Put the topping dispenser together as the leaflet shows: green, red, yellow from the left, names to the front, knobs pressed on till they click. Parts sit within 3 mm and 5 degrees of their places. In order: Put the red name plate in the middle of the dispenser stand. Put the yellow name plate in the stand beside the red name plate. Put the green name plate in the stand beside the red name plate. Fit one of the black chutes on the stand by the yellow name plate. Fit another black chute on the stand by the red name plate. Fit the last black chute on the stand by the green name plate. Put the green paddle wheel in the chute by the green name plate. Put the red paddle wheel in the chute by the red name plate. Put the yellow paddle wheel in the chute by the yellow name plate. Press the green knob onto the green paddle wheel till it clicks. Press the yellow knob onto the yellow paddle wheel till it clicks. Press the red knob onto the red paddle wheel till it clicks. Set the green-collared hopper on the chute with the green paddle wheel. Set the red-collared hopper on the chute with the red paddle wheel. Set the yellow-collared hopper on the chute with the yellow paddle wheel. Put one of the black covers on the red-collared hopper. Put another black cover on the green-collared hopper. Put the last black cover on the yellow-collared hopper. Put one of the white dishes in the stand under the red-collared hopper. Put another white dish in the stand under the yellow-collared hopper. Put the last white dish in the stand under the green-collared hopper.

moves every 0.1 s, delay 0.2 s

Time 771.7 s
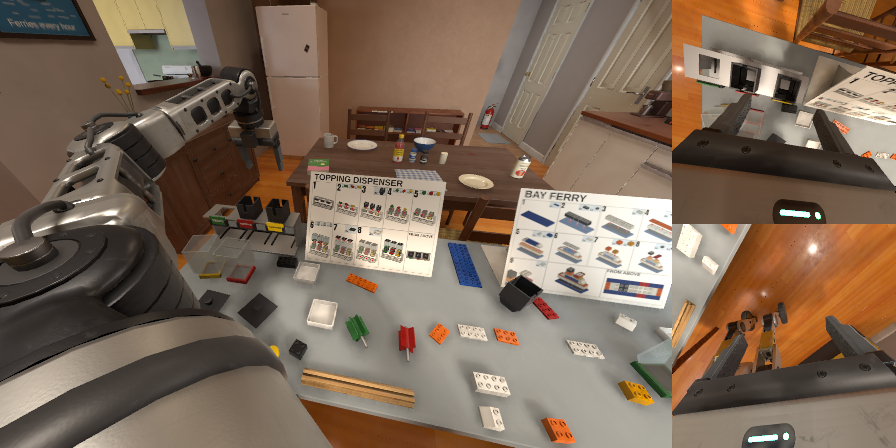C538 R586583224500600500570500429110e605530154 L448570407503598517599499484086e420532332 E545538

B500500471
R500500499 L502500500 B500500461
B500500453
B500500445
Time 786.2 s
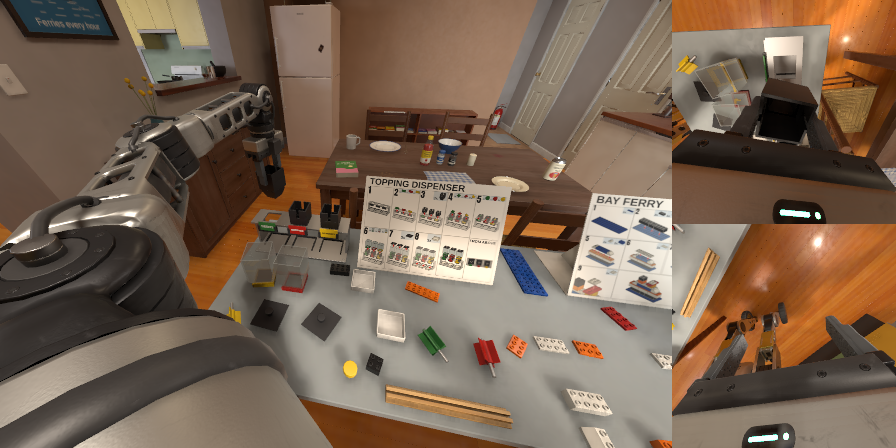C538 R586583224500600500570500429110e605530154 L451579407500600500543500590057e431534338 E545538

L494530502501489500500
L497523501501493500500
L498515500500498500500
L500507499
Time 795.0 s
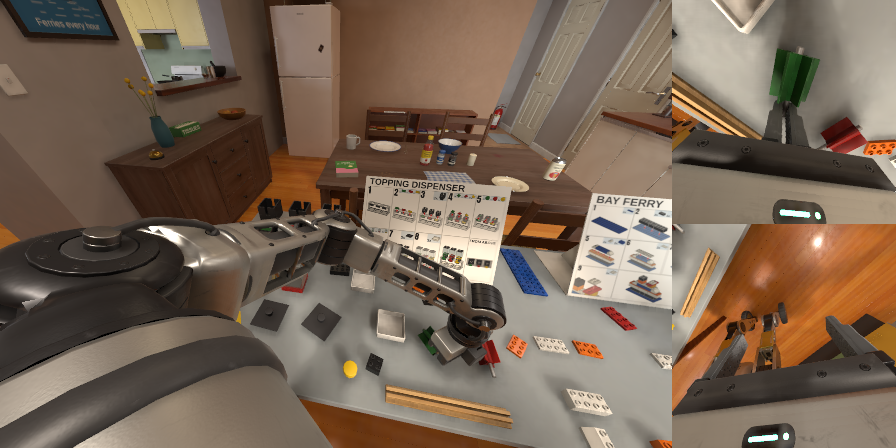C538 R586583224500600500570500429110e605530154 L562642305500600500592500539006e497567328 E545538

L496477504
L490471508500501500500
L478472517500503500500
L467477525500505501500
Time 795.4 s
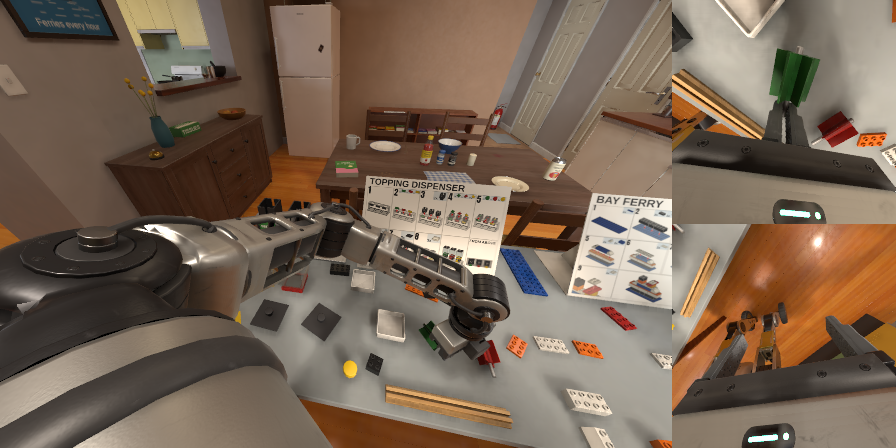C538 R586583224500600500570500429110e605530154 L562636306500600500592500539006e496565330 E545538

L463479529500506501500
L462480530499506501500
L461480531500505500500
L461481530500505500500e456482511
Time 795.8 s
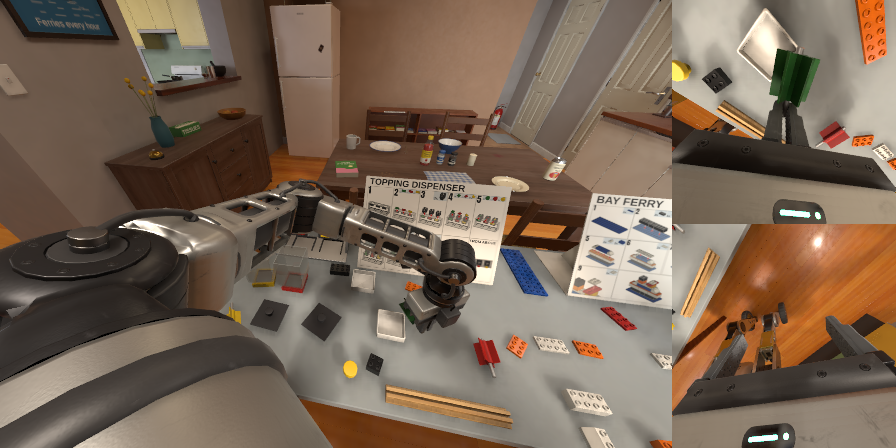C538 R586583224500600500570500429110e605530154 L547624317500600500595500532006e482558338 E545538

L461481530500505501500e457480508
L461482531500506501500
L460482531500506500500
L460483530500505500500
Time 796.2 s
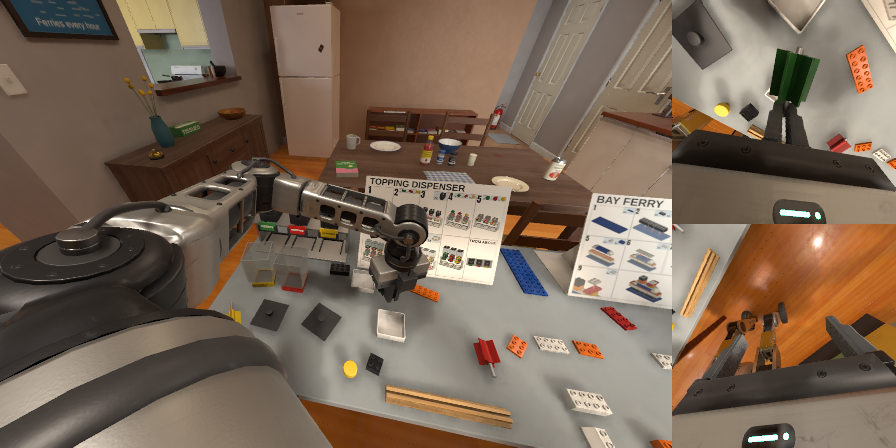C538 R586583224500600500570500429110e605530154 L530616330500600500597500525006e463550344 E545538

L461483531500505501500
L461483531500506501500
L460484531500506500500
L460484531500505500500
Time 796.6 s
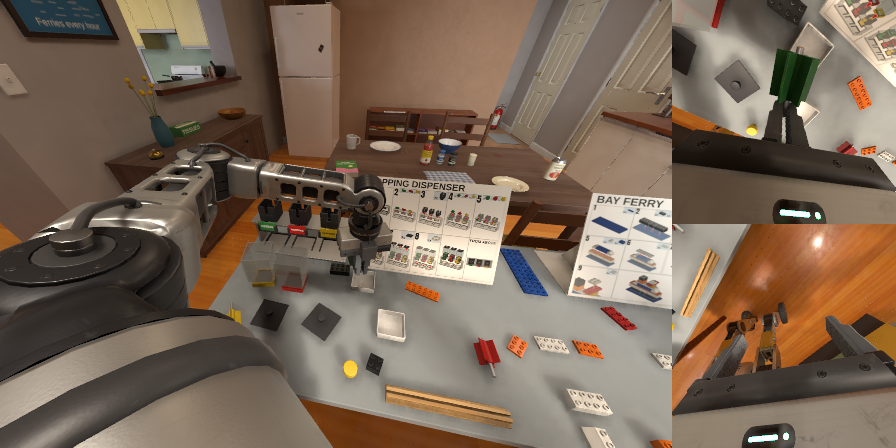C538 R586583224500600500570500429110e605530154 L513608344500600500599500516006e444544342 E545538

L460484532500505501500
L460484531500506501500
L460484531501506500500
L460485531501506500500
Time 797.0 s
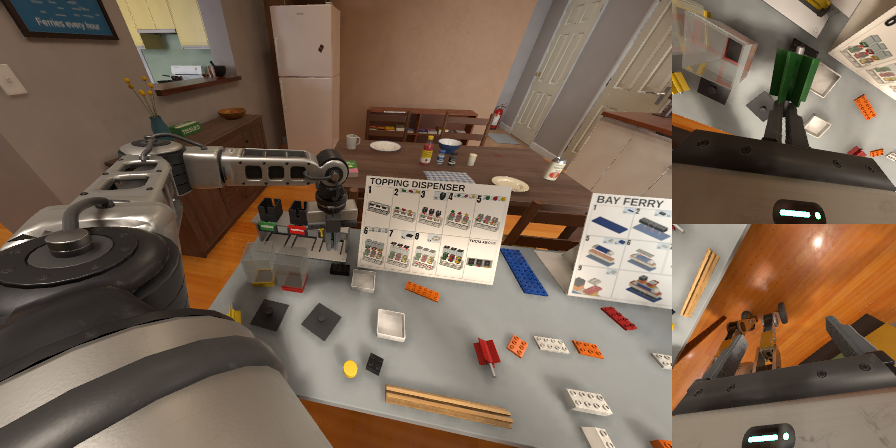C538 R586583224500600500570500429110e605530154 L495601358500600499600500508006e429539337 E545538

L460486532500505500500
L459487532500505500500
L459489532500506501500
L459490532500506501500
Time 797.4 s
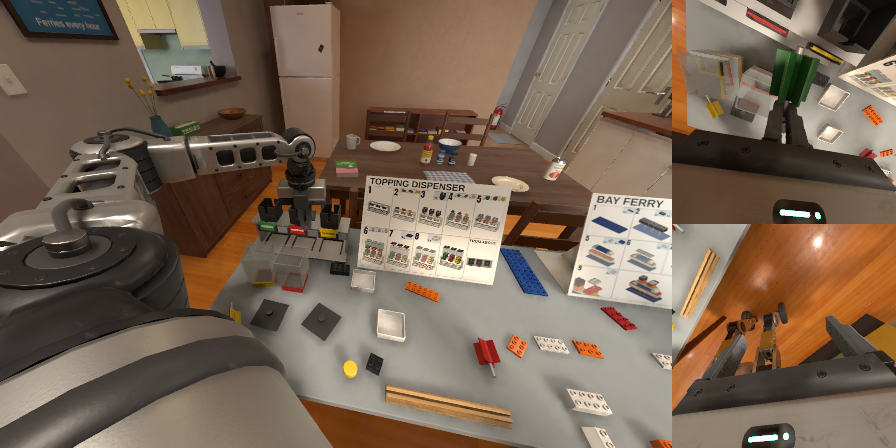C538 R586583224500600500570500429110e605530154 L478595372500600500600500500006e419535332 E545538

L459492532501506500500
L459493532501506500500
L459494531501506501500
L462496530500506501500
